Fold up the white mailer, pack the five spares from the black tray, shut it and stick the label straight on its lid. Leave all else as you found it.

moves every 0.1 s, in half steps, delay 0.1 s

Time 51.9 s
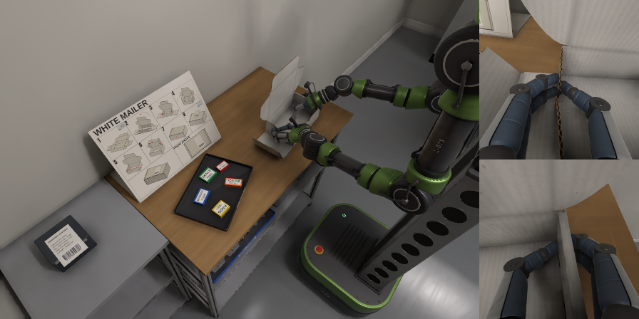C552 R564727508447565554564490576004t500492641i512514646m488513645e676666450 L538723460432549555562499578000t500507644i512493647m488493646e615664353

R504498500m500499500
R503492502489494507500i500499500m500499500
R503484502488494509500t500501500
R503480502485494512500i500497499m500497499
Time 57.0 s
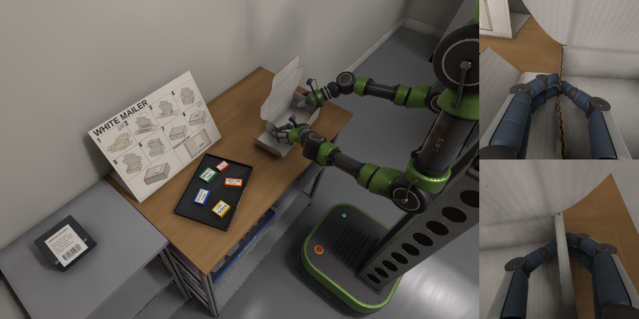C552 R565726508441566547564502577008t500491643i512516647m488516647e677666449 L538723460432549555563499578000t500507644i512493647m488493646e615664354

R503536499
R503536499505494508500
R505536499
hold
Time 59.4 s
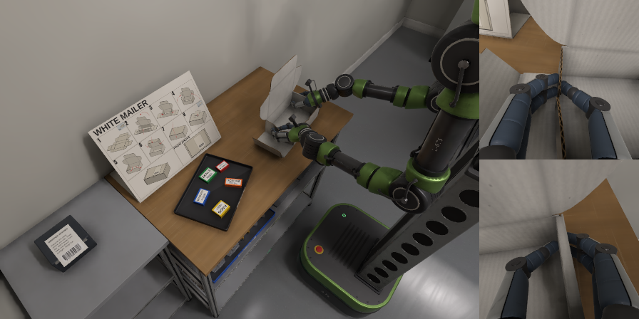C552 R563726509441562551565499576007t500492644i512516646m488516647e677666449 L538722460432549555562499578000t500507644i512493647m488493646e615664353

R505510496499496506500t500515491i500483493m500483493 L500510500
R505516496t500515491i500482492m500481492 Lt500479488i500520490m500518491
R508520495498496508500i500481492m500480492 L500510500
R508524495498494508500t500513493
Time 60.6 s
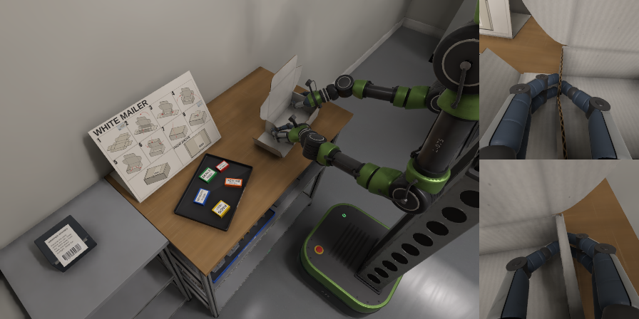C552 R563726509441561552565499576003t500495642i512514646m488515646e677666450 L538723460432549555562499578000t500507645i512493647m488493646e615664354

R505502499492480502500t500499500i500500501m500501500
R505494499491482504500t500498500i500501500m500501500
R506492501490484505500
R503490502488488504500
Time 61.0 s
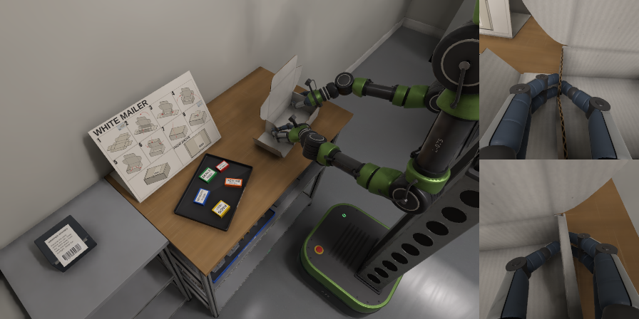C552 R563725508440564547561500579008t500493642i512518648m488519647e676666450 L538723460432549555562499578000t500507644i512493646m488493646e615664353

hold
R502496501495494504500
Ri500496499m500497499
R500498500t500502499i500496498
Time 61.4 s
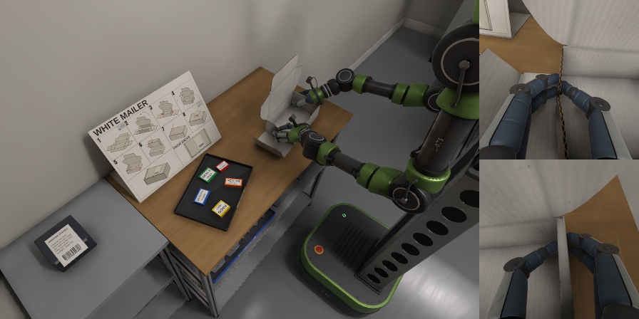C552 R564724509437566541558504581011t500491642i512519647m488519647e676666450 L538723460433549555563499578000t500507644i512493646m488493646e615664353

Rm500497499
Ri500496498m500496499
Rt500503499
Rt500495503i500498500m500497499
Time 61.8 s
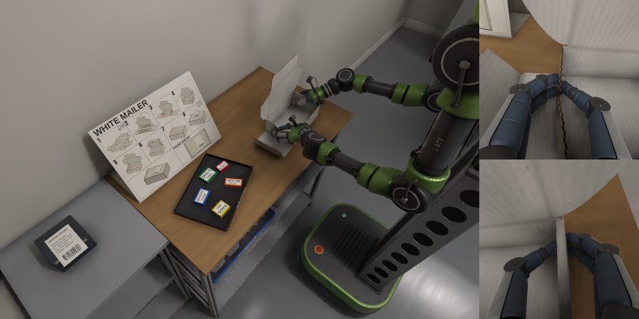C552 R564724509436565541557505582010t500491642i512518646m488519647e676666451 L538723460433549555563499578000t500507644i512493646m488493646e615664353

R500500500498500503500t500498502i500496499m500496499
R500502500496500502500t500501500i500494498m500493498
R500504500496500502500t500506497
R501506498t500507497
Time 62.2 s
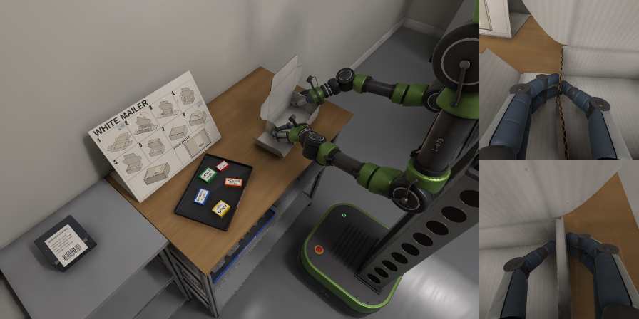C552 R564724509436565540557506582012t500489644i512517646m488518647e675666451 L538723460433549555563499578000t500507644i512493646m488493646e615664353

R501512498t500506497i500494498m500493497
R501516498501500503500t500505498i500493498m500491497
R500522496502500504500t500505498i500492498m500491497
R500528496
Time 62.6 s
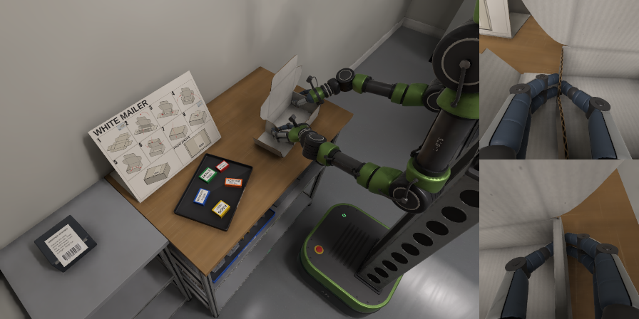C552 R563725509435565540558507581006t500493642i512515646m488516646e675666451 L538723460433549555563499578000t500507644i512493646m488493646e615664353

R500534496504498505500m500491497
R500538496i500492497
R500538496506498506500
R500542496
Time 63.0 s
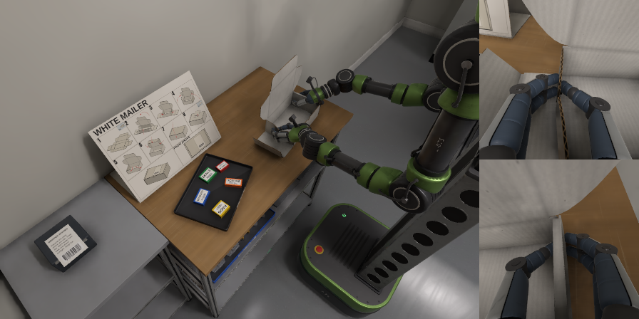C552 R563725509435565541558507581005t500493642i512515646m488516646e675666451 L538723460432549555563499578000t500507645i512493646m488493646e615664354

hold
hold
hold
hold
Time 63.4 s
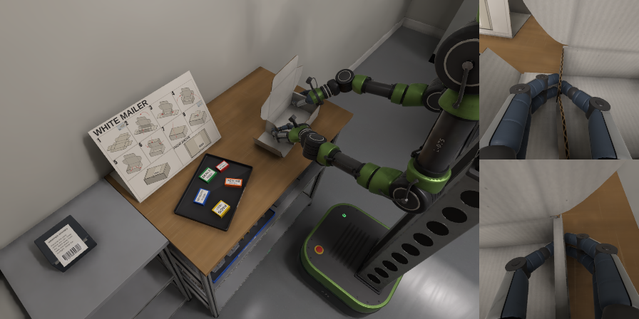C552 R564726509436565542557504582005t500493642i512515645m488515645e674666452 L538723460432549555562499578000t500507645i512493646m488493646e615664354

hold
R500534493t500508496i500490497m500490497 L499504502t500480490i500517492m500515493
R500530493t500509496m500489497 L499500502t500486493i500512495m500511495
R500526493495502511500i500489496m500489496 Lt500495498i500504498m500504498
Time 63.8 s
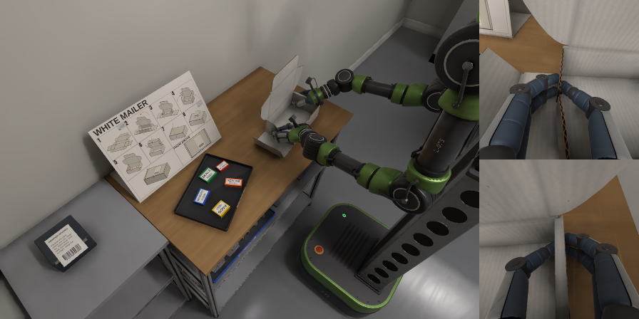C552 R564726509437565542557502582005t500493642i512515645m488515645e674666451 L538723460432549555562499578000t500507645i512493646m488493646e615664354

R501522494495502511500 L499494502t500501500i500500499m500500499
L499466502t500502500i500499500m500499500
R500520496 L499436502498500499500t500500499i500501500m500501500
L504424498495502490500t500501500i500499500m500499500
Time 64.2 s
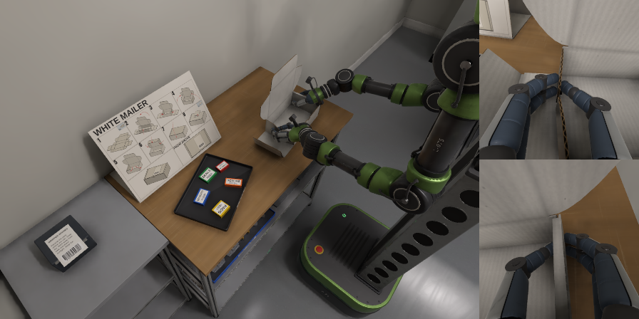C552 R564726509437566541558506581004t500493642i512514645m488515646e675666451 L538721460432549555563499578001t500509645i512491647m488491646e615664353

L510432492489504479500t500506500i500493500m500494500
L512448488484506469500t500517500i500484499m500483499
L510462483480506464500t500523501i500478500m500477500
L501472479483506459500t500527500i500476500m500475500
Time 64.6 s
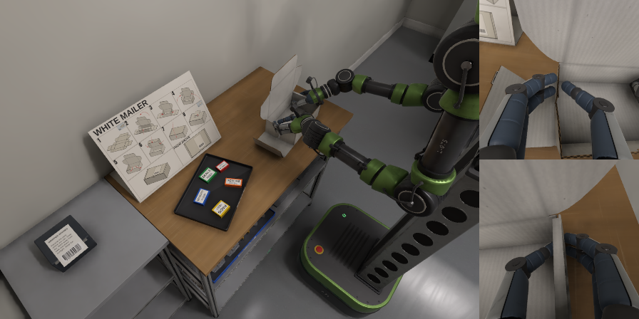C552 R564726509436565541558506581005t500493642i512514645m488515646e675666451 L539710459439558554564497577013t500515645i512486647m488485646e617664351

L489480477488506458500t500527500i500472500m500473500
L472484473494508456500t500520500i500478500m500479500
L457488471499508455500t500512500
L448490470502508454500
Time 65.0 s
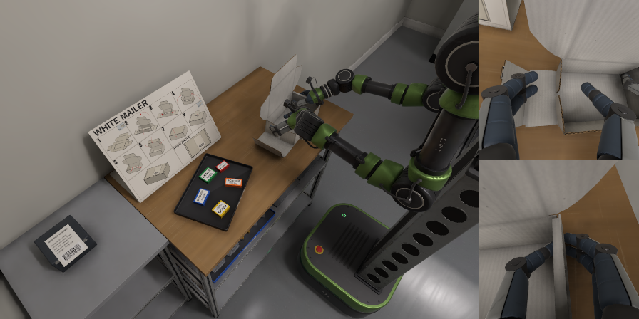C552 R564726509436565541558506581005t500493642i512514645m488515646e675666451 L539706455456574551565487575074t500547646i512456647m488455647e616665356

L443492467503508453500
L443492467503508453500
L440492468503508453500
L442494469505508454500
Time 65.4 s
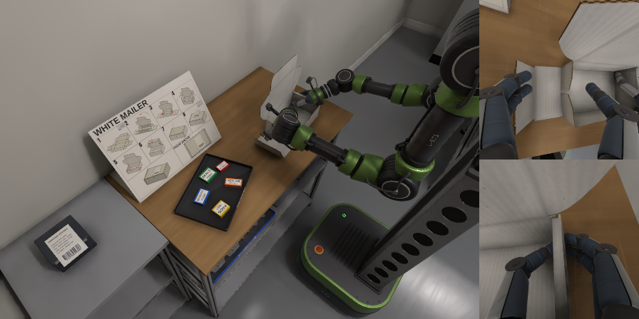C552 R564726509436565541558506581005t500493642i512514645m488515646e675666451 L531705450479581555563469571084t500551646i512450647m488450647e607666365

L443494470505508454500
L448500473503508453500
L456508480504508455500
L473538495503506464500
